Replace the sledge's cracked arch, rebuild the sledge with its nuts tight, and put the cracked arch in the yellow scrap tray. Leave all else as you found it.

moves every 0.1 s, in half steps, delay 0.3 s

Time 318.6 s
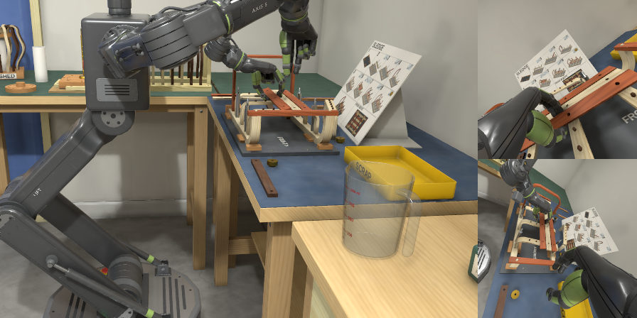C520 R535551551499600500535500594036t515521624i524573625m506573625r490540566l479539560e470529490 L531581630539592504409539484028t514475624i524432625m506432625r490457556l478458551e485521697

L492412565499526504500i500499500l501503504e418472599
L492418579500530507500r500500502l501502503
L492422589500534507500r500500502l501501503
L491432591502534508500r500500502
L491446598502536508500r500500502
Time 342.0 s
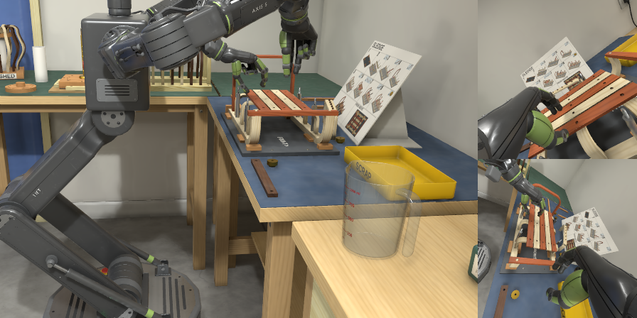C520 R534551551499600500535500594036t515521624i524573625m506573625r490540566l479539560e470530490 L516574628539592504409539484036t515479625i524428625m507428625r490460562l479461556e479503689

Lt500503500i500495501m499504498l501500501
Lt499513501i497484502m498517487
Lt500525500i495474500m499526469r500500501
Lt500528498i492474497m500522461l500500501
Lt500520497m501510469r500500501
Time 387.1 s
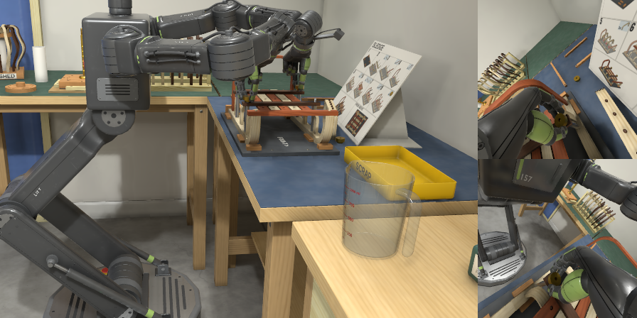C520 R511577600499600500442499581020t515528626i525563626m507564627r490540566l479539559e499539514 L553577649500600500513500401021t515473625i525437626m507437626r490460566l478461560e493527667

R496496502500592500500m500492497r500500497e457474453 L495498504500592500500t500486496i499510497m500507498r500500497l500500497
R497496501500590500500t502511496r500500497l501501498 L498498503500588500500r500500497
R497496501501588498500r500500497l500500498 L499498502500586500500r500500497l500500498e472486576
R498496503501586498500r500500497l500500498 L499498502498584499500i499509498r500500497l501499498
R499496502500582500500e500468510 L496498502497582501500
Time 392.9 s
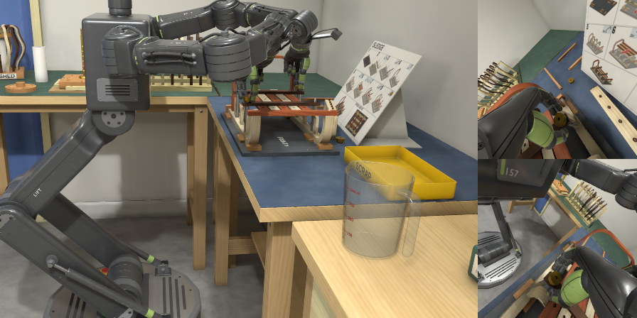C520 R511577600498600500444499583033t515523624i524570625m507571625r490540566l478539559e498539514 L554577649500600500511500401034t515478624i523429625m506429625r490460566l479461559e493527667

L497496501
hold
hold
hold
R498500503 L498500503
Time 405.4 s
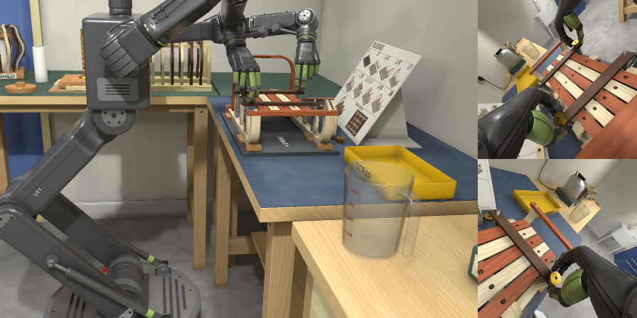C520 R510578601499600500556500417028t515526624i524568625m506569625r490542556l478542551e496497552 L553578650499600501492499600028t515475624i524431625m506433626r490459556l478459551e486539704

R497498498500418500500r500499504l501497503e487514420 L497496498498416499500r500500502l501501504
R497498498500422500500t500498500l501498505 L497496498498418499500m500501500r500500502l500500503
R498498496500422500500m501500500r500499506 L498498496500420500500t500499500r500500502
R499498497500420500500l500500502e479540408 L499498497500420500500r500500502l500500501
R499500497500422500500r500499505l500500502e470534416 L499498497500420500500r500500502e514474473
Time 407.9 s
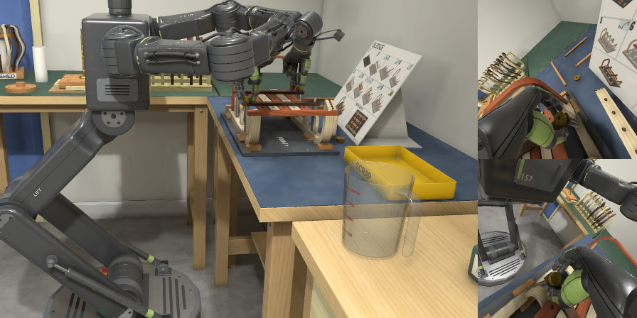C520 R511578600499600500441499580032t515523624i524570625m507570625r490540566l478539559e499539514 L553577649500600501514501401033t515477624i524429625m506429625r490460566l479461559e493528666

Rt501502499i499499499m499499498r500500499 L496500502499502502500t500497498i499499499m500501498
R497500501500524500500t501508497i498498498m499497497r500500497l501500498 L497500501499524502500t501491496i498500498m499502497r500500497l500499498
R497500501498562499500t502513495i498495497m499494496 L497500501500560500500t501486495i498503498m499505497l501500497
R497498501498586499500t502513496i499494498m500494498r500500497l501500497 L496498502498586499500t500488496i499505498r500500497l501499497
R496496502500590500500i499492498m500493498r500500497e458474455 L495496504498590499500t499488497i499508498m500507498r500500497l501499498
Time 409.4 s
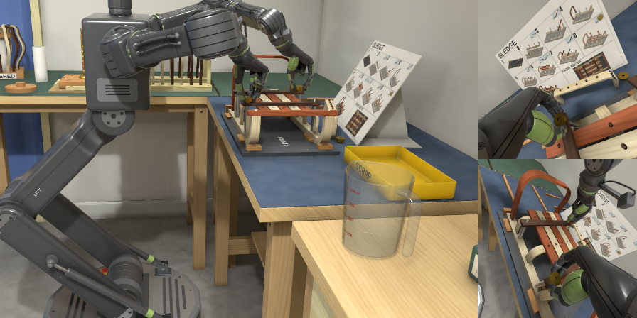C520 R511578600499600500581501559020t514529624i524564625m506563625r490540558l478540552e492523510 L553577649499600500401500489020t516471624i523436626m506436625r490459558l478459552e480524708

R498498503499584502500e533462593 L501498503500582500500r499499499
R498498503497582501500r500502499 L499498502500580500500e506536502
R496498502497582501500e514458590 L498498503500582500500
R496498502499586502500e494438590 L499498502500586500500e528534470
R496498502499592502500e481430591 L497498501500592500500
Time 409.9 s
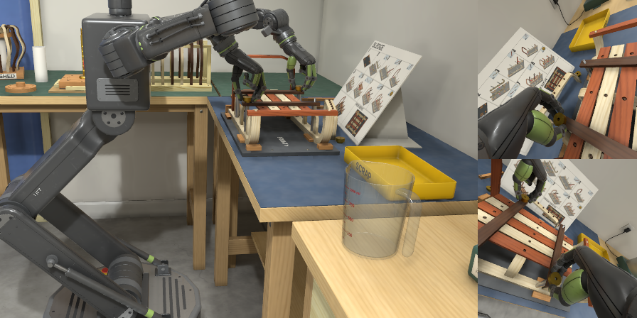C520 R511578600500600501599501484020t513529624i524564625m506564625r490542557l478541551e501513532 L553578649499600500421499561020t515470624i524436625m506436626r490458556l478458551e479533714

R496498502499592502500e476438585 L497498501500592500500
R496498502500580500500e482462565 L498498499498582499500t498488497m500507497r500499500
R496498502500570500500 L498498499500570500500
R497498501502566501500 L500500500501564498500
R499498502501550503500 L498498499501550498500
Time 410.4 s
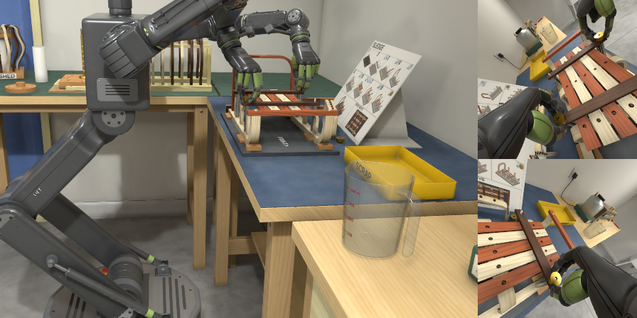C520 R511578600500600500556500417020t514529624i524564625m506564625r490543556l478541551e497498554 L553578650499600500490500600020t515470624i524436625m506435626r490458556l478458551e488539700

R498498503501522503500 L496498499501524498500
R496498502
hold
hold
R498498503500500500500
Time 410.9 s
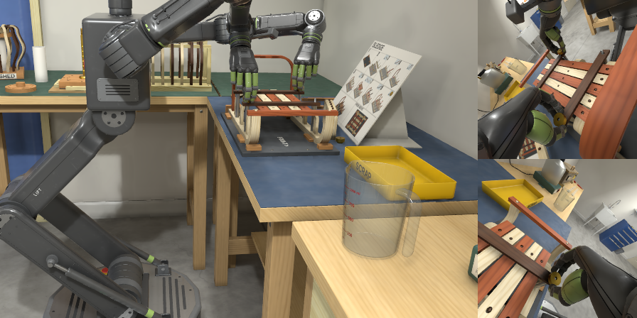C520 R511578601499600500518500402020t514529624i524564625m506564625r490543556l478541551e498499558 L553578649499600500532501595020t514471624i524436625m506435625r490457556l478458551e493539685

Rt502510497i499494498m500495498 Lt500490497i499504499m500505498
R497498501t501503499i500498499m500498499 Lt500497499i500501499m500502499
R497498501500492500500t500499500i500501500m500501500 L497498501500494500500t500501500i500499500m500499500
R497498501500470500500t500497500i500503500m500503500 L497498501502470501500t500503500i500497500m500497500
R497498501501448498500t500495500i500505500m500505500 L497498501500448500500t500505500i500495500m500495500e475504580
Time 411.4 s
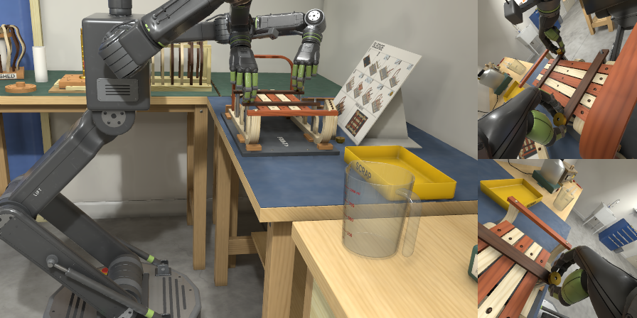C520 R511578601499600500518500402020t514529624i524565625m506564625r490543556l478541551e498500558 L553578649500600500532500595021t514471624i524436625m506435625r490457556l478458551e493539685

R497498501501436498500t500495500i500505500m500506500r500498503l500499501e492490473 L496498502498436499500t500505500i500494500m500495500r500502503l501502502
R497498501500428500500r500497504l501498505 L494496501500428500500t501503500i499496500m500497500r500503504l500501503
R498498499500418500500t501499501i500501500m500502500r500500505l500499504 L497496498500416500500r500502507l500502506e456480574
R498498496500412500500r500500503l500499502 L499498497498410499500
R496498495500412500500r500500502l500500502e489508424 L497498498498412499500r500500504l500500502
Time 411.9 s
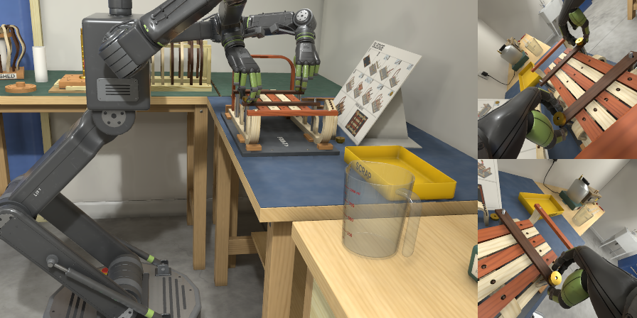C520 R511578601500600500561500421033t514523624i524571625m506571625r490541559l478540553e496498552 L553578650499600501485499599033t514477624i524429625m506429625r490459559l478460553e486539704

R498498496500416500500r500500502 L497496498500416500500l501500502
R499498497500420500500r500500502 L497496498500418500500i500501500r500500502e483444503
R499498497500422500500r500500502l501500502 L498498496498418499500
R497498498500420500500r500500502e479540410 L498498496498418499500l500500501
R497498498502418501500r500500502 L498498496500418500500e516480470
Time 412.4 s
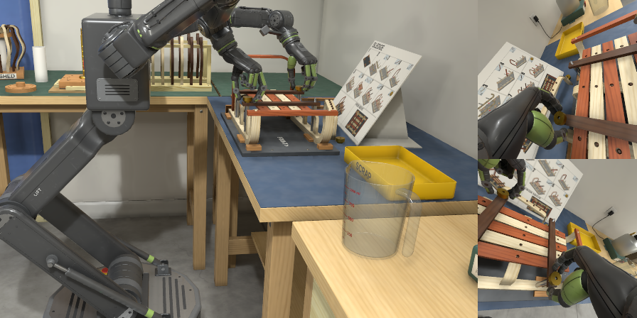C520 R511578601499600500599501490033t515523625i524571625m506571625r490541563l478540557e493502531 L553578650499600501418499557033t515477624i523429625m506429625r490460565l479461558e477527714

R499498497502416501500l500500501e465538417 L499496497500416500500
R499500497500414500500r500499501 L500498500500412500500
R500498500501418498500 L498496499500416500500
R500498500501422498500 L498496499500422500500
R500498500501426498500 L499498502500424500500
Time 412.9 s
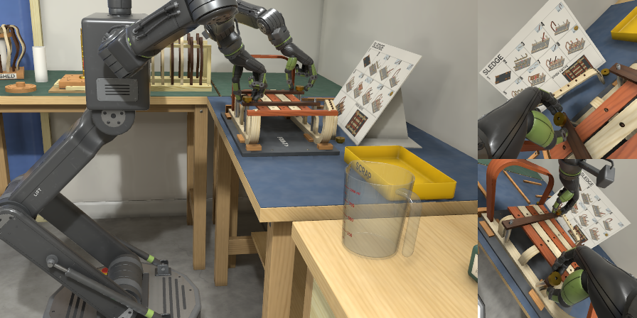C520 R511578600499600499578501563033t515523625i524571625m506571625r490541566l478539559e486512509 L553578649500600500402500483033t515477624i523430625m506429625r490460566l478461559e481519705

R499498502500424500500e513556487 L499500502500424500500
R499498502498422499500e528576495 L497500501500424500500
R500498500500420500500e538582512 L497498501500422500500
R499500502500410500500e544568528 L498496499500410500500
R496500502500400500500 L500498500500402500500e527544407
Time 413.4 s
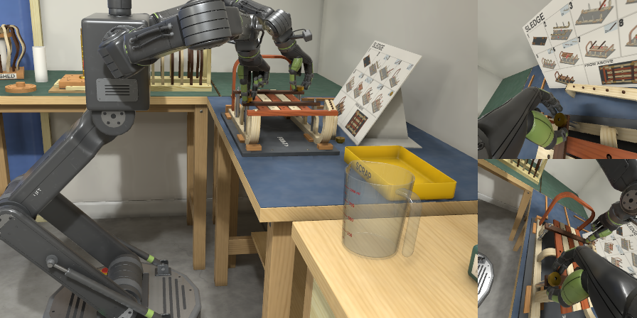C520 R511578600499600500524501597033t515523625i524571625m506571625r490540566l478539559e485522504 L553577649500600500433500426033t515477624i523430625m506429625r490460566l478461559e487518691

R498498503501428498500 L497500501500432500500
R498496503501470498500 L495500504500472500500
L495496504500494500500
hold
hold
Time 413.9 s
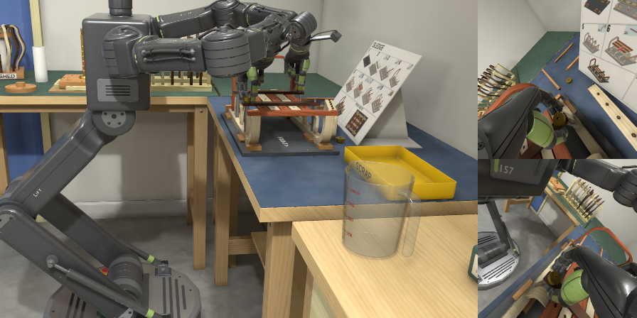C520 R511578600499600500454499589033t515523625i524571625m506571625r490540566l478539559e496537511 L554578649500600500498500400033t515477624i523430625m506429625r490460566l478461559e493525670

hold
hold
L498498503
R498500503 L498498506
hold
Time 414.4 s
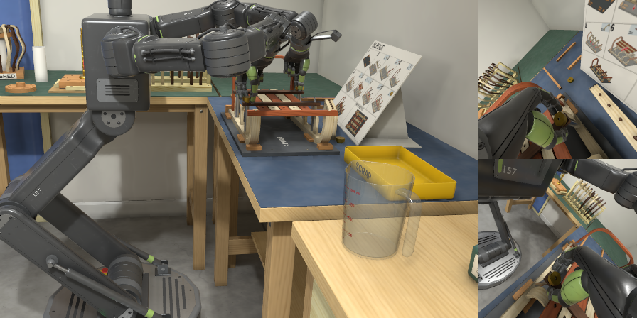C520 R511578600499600500454500589033t515523625i524571625m506571625r490540566l478539559e496537511 L553578649500600500498500400033t515477624i523430625m506429625r490460566l478461559e493525670

hold
hold
Rt500511500i500491500m500490500 Lt500492500i500508500m500510500e503510499
R497498501500502500500t500513500i500488500m500488500 L499498502500502500500t500489500i500511500m500512500
Rt500509500m500491500 Lt500489500i500511500m500512499
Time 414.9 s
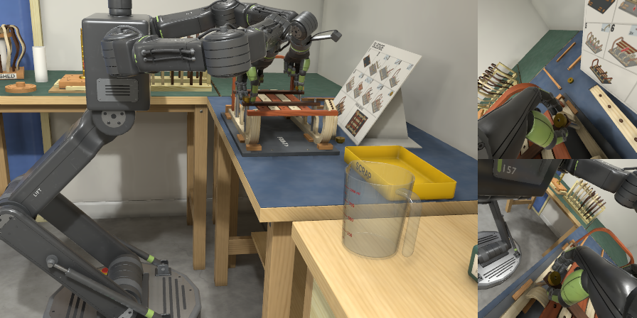C520 R511578600499600500454500589033t515523625i524571625m506571625r490540566l478539559e496537511 L554578649500600500498500400033t515477624i523430625m506429625r490460566l478461559e493525670

R497498501500506500500t501509496i498497498m500497497r500500499 L498498503500508500500t501499500i500500499m500501499
R497498501500532500500t503523491i497492496m500492494r500500497l501500498 L497498501500532500500t502486496i499504498m500506497r500500499l501500499
R497498501500560500500t505534484i497486494m499486492 L497498501500558500500t503472489i498510496m500511494r500500497l501500497
R496496502500570500500i497484494r500500497l501500497 L496498502498570499500t503465485i497516494m499516492
R498496503500572500500t505532486i497482494m500483493r500500497 L495498504498574499500t502468486i497517494r500500497l501500497
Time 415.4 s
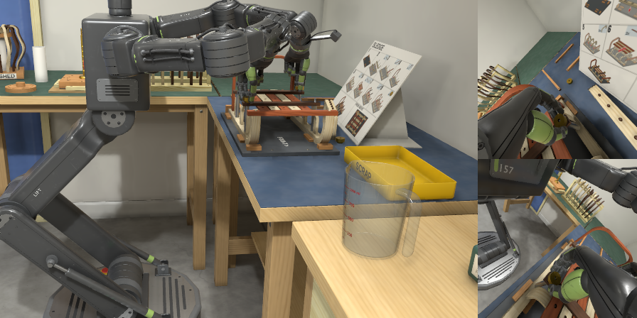C520 R511578600499600500465500594019t514531624i524565625m506565625r490540565l479539559e495537509 L554578649499600500487500401021t516472625i524436625m506437626r490460566l479461559e493525674

R498496503500574500500r500500497l500500498e475472480 L497498505500574500500t502467486i497519494m500518492r500500497
R498496503500574500500m500484493r500500497l500500498 L498498503500574500500l500500498
R496496502500574500500 L499498502498572499500t501467485r500500497l500500498
R498496503500574500500t505532485r500501497l500501498 L499498502498574499500
R499496502500574500500 L497498501500574500500t500466485m498517492r500499497l500499498
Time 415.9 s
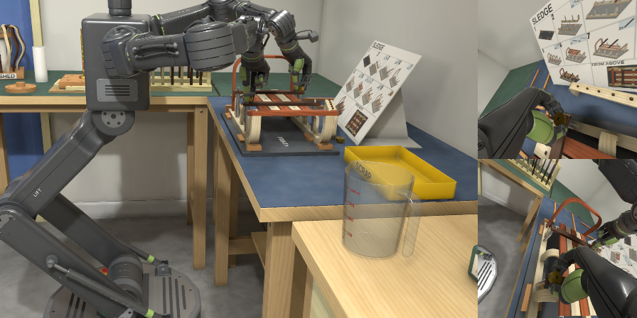C520 R511578600499600500531500595018t514532624i524564625m506564625r490540560l479540555e487531503 L553578649500600501427500431018t517470624i524436626m507438625r490460561l479461555e488523692

R499496502500574500500 L497498501500572500500
R499496502500576500500t509532486i497484494r500501499l500501498e529462549 L497498501499572502500
R502496501498570499500 L499498502499568502500t497467485r500499499l500499499
R500496500498544499500t512532485r499501499 L499498502498544499500
R497496501500516500500
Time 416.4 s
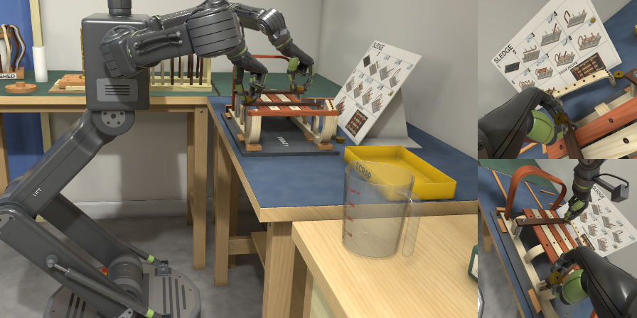C520 R510578600499600501584500554017t509532623i525563625m506565625r490541557l478541552e491524509 L554578649500600500400500493017t520469624i523436626m505439625r490459558l479460552e481527708

Rt514533485r500501499 Lt493468485i498519492m501514493r500499499l500499499
hold
Lt491468485r499499499
R499496502500502500500t515533485i496484494
L494496498
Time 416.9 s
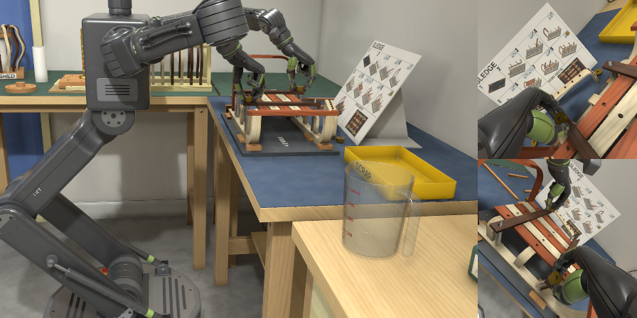C520 R511578600500600500593500537016t509532623i525563625m506564625r490542556l478541551e494521514 L554578650500600500401500512017t521470624i524436625m505439625r490458556l478458551e480529712

Lt490467485i497518494r500499500
Rt516533485
hold
Lt491468485m500517492
hold
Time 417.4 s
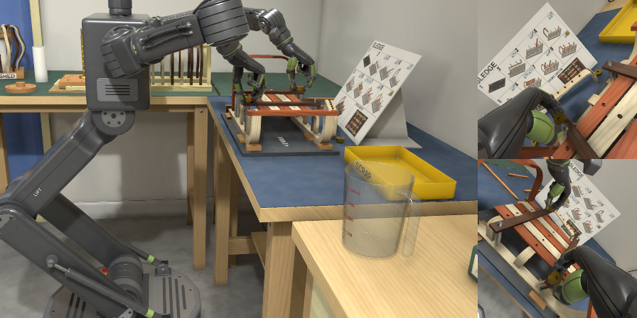C520 R511578600500600500593500537017t510532624i523564625m506563624r490543556l478541551e494521514 L554578649500600500401500512017t519469624i523437625m506437626r490457556l478458551e480529712

L496498502500514500500
Rt515534484m499486494 L495498504500532500500
L495498507500546500500
L497498505500550500500e494514513
L497498505500540500500
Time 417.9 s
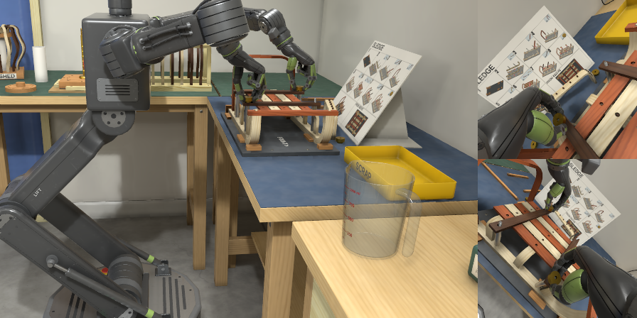C520 R511578600500600500593500537017t512532624i523564625m506563624r490543556l478541551e494521514 L553578649500600500402500522017t517469624i523438625m507436626r490457556l478458551e479530713

L497498505500520500500t492469486i499516494
hold
hold
Rt512526489i498486495m500490496 Lt495476491i497510496m499514494
R498498503499500502500t504509498i499495499m500497499 Lt497492498i498501500m500506499
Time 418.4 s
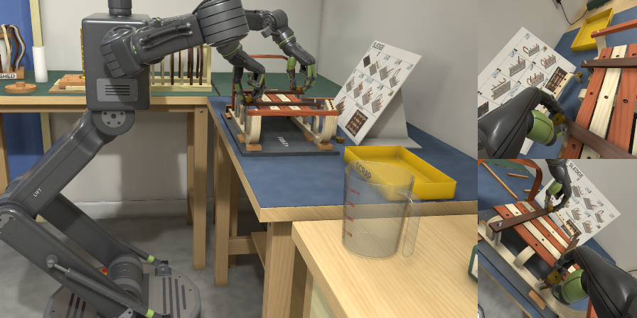C520 R511578600500600500593500537017t512532624i523564625m505562624r490543556l478541551e494521514 L553578649500600500412500547017t517469624i524438625m507436626r490457556l478458551e478532715

Rt500499500i500501500m500501500 Lt501501500i500497501m500499500
R498492503500502500500t500497500i500503500m500503500 L497494508t501503500i500495501m500498500
R499470502t501496500i500505500m500505500 L498478506t500505500i500494500m500496500
R509448501500500500500t503489500i500510500m500510500r500500503l500500503 L500460507t498511500i500489499m500491499r500502503l500502503
R546448497500496500500t503490500i500506500m501507500r500499504l500499503 L515454517500502500500t498508500i499491499m499493499r500501503l500501503
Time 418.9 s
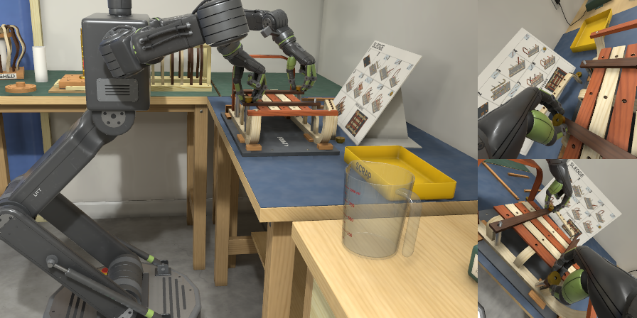C520 R511578600499600500593501537022t511529624i524566625m505564625r490543556l478541551e494521514 L553578649500600500412500547022t518471624i525436626m507433626r490457556l478458551e478532715

R585462493500490500500t502495500r500498507l501498506e494506488 L532460534500504500500t498504500i499495500m499497499r500502506l501502506
R612486489500488500500t501500500r500499504l500499503e502516494 L548486550499508502500i499500500r500501504l501500504
R623506490500486500500r499500503l500500503e512524503 L557512566500508500500l500500503
R625518491500486500500r500500502l500500502e521532512 L546532578500508500500r500500502l500500502
R624524493499486497500r500500502e526528523 L531542582500506500500r500500502
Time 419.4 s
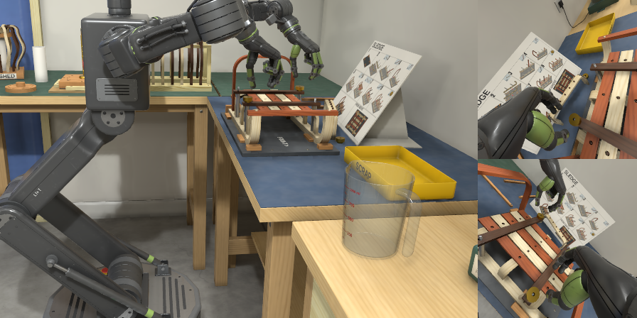C520 R527568599499600500591501542039t514519624i524574625m506573625r490541562l478540556e492520512 L560569656499600500413500550039t516480624i524426625m506426625r490459562l478460556e479531713

R619530497499486497500r500500502 L516550583501506498500r500500502
R614540500499486497500m500501501l501500501 L507554582r500500502l501500501
R605560506501484498500r500499501 L502558579
R596578512501482498500 L501564573l500501501
R577590522501482498500l500499501e537552562 L500568560500498500500l500501501e489530512
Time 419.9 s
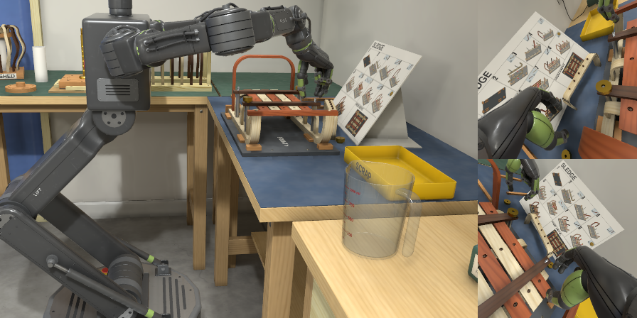C520 R558574597498600500585501553038t515520624i524574625m506573625r490541565l478540558e498526516 L568580676499600500417499555038t515480624i524427625m506426625r490459565l478460558e479538715

R560594529499480497500 L496566548500494500500
R533580530499482497500 L495552535500492500500
R508558527501486498500 L496538519500492500500
R499532516 L497518508
hold
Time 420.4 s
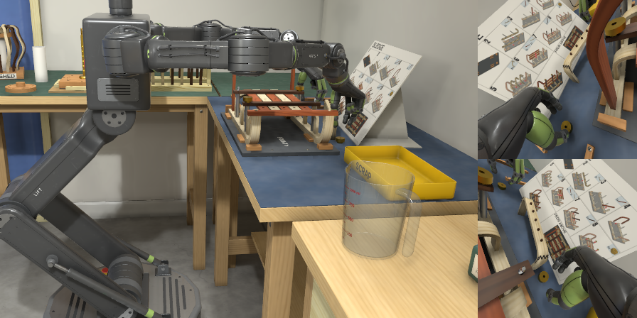C520 R581598603498600500574501567039t515520624i524574625m506574626r490540566l479539560e508542534 L568599693499600500415499552038t515480624i524427625m506426625r490459566l478461560e475549720

hold
hold
hold
hold
hold
R497496498 L498496496
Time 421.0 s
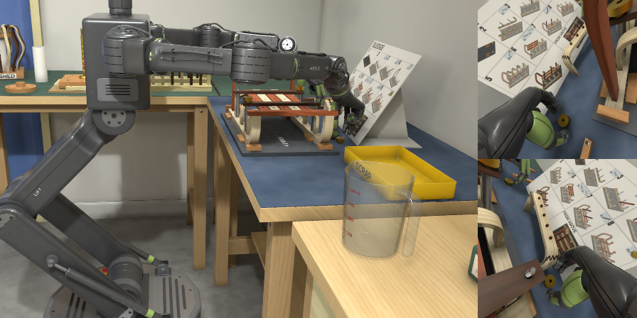C520 R581603605499600500572500570039t515520624i524574625m506574626r490540566l479539560e509545535 L568602695499600500414499550038t515480624i524427625m506426625r490459566l478461560e475550720

hold
R497498498
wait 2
R497508498 L500506500501500498500
R495518497 L500516500
R495522497 L498522499
R496518499 L498520499
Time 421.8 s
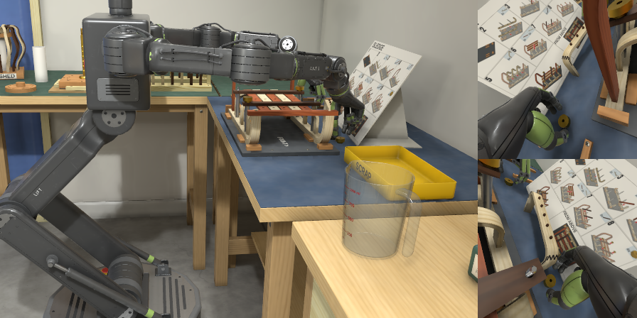C520 R581603605499600500572500570039t515520624i524574625m506574626r490540566l479539560e509546535 L568602694499600500414499551038t515480624i524427625m506426625r490459566l478461560e475550720

R497510501 L498510499
hold
hold
hold
Rt500512500i500489500m500487500 Lt500489500i500511500m500512500
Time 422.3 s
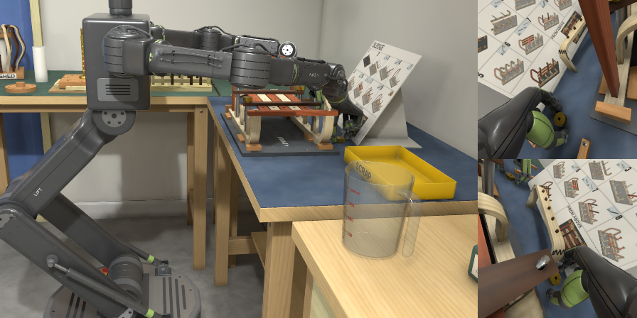C520 R580608605499600500572501570039t515520624i524574625m506574626r490540566l479539560e509548535 L569607695500600500414500550038t515480624i524427625m506426625r490459566l478461560e475552720

hold
Rt500512500i500488500m500487499 Lt500489500i500512500m500512500
Rt500499500i500498500m500499499 Lt500498500i499500500m500501500
Rt501506498m500497498l500500499 Lt500494498i499501499m500502498r500500499l501500499
Rt502512496i499497498m500495497r500500497l501500498 Lt501488496i499503498m500504497r500500497l501500497
Rt502516495i499494498m500492497l501500497 Lt501486496i499507498m500507497
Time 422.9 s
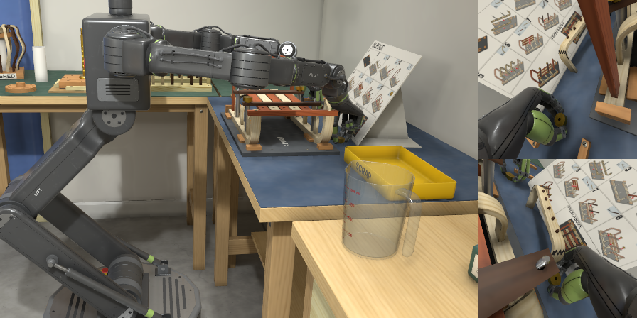C520 R580607605499600500572500570021t515528625i524564626m506564626r490540566l479539560e509548535 L569606695500600500414500551022t515473625i524436626m506436626r490459566l478461560e475552720

Rt501514496r500500497 Lr500500497l501500497
Ri499492498r500500497l501500497 Lt501487496i499508498m500508497r500500497l501500497
R498496499500498500500r500500497 Li499507498
Rr500500497l500501498 Lr500500497l500500498
Rt500514496r500500497l500500498
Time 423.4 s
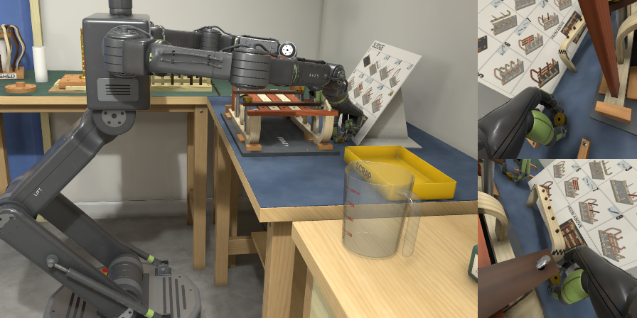C520 R580608605499600500572501570020t516529624i524565625m507563625r490540563l479539557e509548535 L569607695500600500414499551020t515471624i524436625m506436625r490460562l479461556e475552720

Lr500499497l500499498
Rr500501498l500501498
hold
Lr499499499l500499499
R498492499r499501499l500501499 L497486498
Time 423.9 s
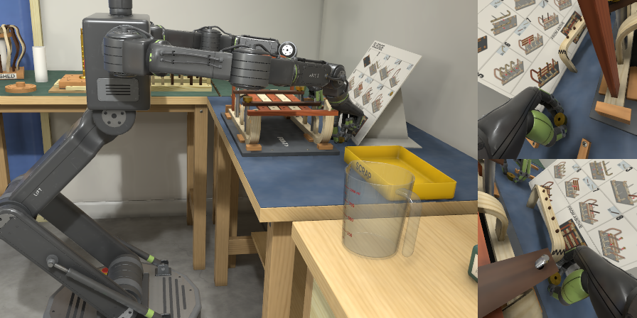C520 R580608605499600500571501570019t515529624i524564625m507563626r490540559l479539553e509548535 L569607695500600500414499551020t515471624i524436625m507436625r490460559l479461553e475552720

R497484498 L497466498
R497472498 L495438497500496500500r500499499l500499499
R498464499r500502499l500501499 L487414491500486500500
R502454494501496498500 L477400484500474500500e479438520
R506446487501490498500 L468400480500462500500
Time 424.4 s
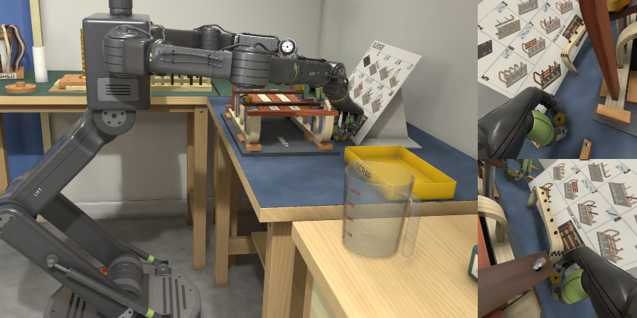C520 R580605605499600500571501570019t515529624i524564625m507563626r490541557l478541552e509547535 L569600694499600500413499550020t515471624i524436625m507436625r490458557l478459551e475549720

R506444485500482500500 L463404477500452500500
R498446492500472500500e504484512 L460410473500448500500
R489452498500464500500 L462412471500448500500
R483456500500460500500 L460412470499446502500
R479462502500460500500 L457418468499446502500
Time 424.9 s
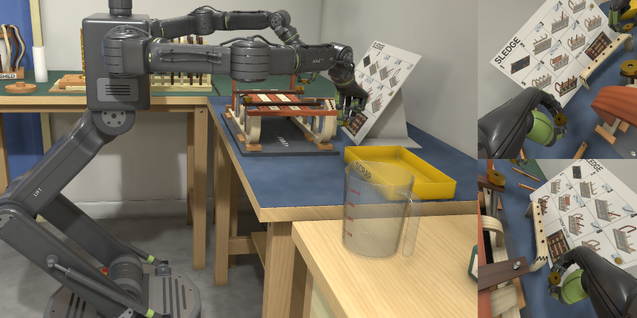C520 R581592602499600501561500579019t515529624i524564625m507563626r490543556l478542551e509543535 L560574689500600501401500515020t515471624i524436625m507436625r490458556l478458551e468533726

R476464503500460500500 L456420465500446500500
R475466505500460500500 L453426458500446500500
R475466505500460500500 L447438449499444502500e514440454
R474468506500460500500 L441458440499442502500
R473468508500458500500 L439474434501442503500
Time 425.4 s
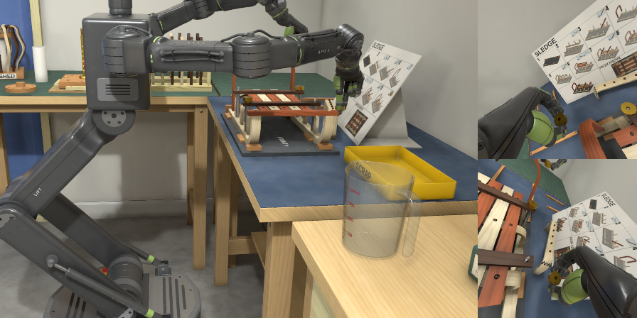C520 R576582603499600500527500596019t515529624i524564625m507563626r490543556l478542551e510541539 L549553680501600501406501465020t515471624i524436625m507436625r490458556l478458551e468518721

R473470508500458500500 L437488430501444503500e524454434
R471470507500458500500 L435500429499444502500e510438425
R469472506500458500500 L431510431499444502500e501430418
R468472507500460500500 L430516435499444502500e495432412
R470474508500460500500 L430524440499444502500e492438409
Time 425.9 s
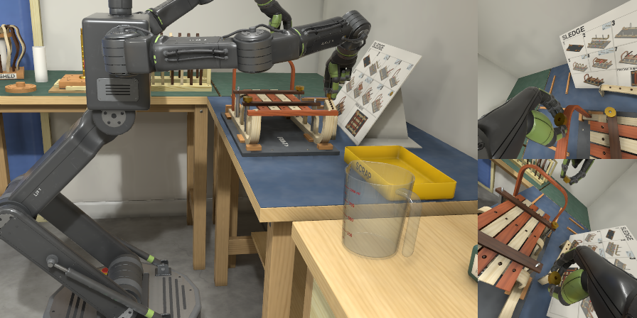C520 R570574605499600501492499600019t515529624i524564625m507563626r490543556l478542551e511539545 L535546665501600501433501426020t515471624i524436625m507436625r490458556l478458551e471507709

R471478507500458500500 L431536445499444502500e496458417
R473488508498460499500 L432546451499444502500e509484431
R475500507497468501500 L434552455499446502500e520504446
R482512505499476502500 L442560460499454502500e525514457
R489520502500486500500 L455566469497464501500e525520467
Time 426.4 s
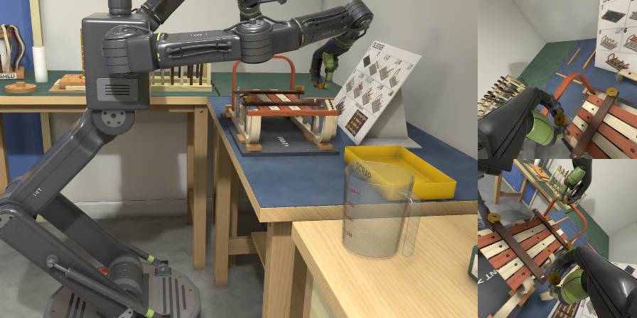C520 R562568607499600501451499587019t515529624i524564625m507563626r490543556l478542551e512534557 L515555648501600501485501401020t515471624i524436625m507436625r490458556l478458551e470489683

R494522501500494500500 L471562482497478501500
R496518502 L484548491499490502500
R496512502 L494530498
R494506501
R496500499 L497500501
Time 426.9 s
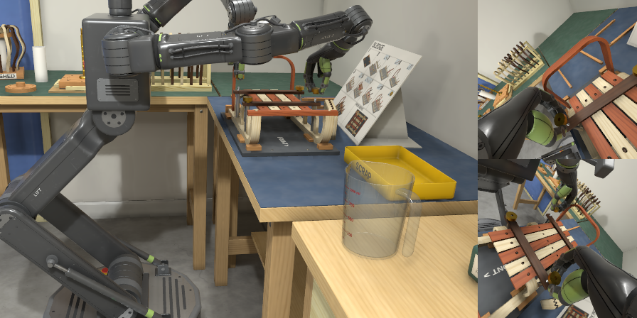C520 R560573608499600500441499580019t515529624i524564625m507563626r490543556l478542551e512537560 L505571641500600501513501401020t515471624i524436625m507436625r490458556l478458551e475493675

hold
hold
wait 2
R496496502 L498498503
hold
hold
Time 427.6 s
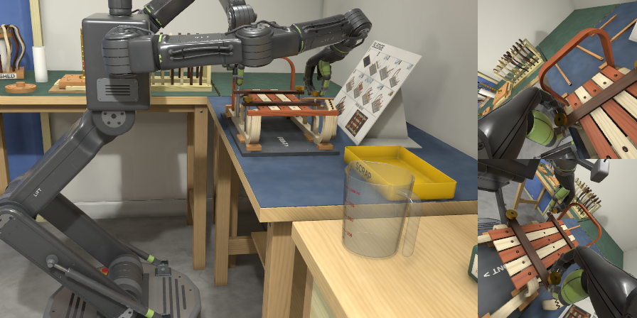C520 R560574608499600500441499581019t515529624i524564625m507563626r490543556l478542551e512537559 L505573641500600500513501401020t515471624i524436625m507436625r490458556l478458551e476494675

hold
R496504502 L497502501
R498508503t502513497 L496508502
R496510502 L496510502
R496508502 L497508501
R497508501 L497508501
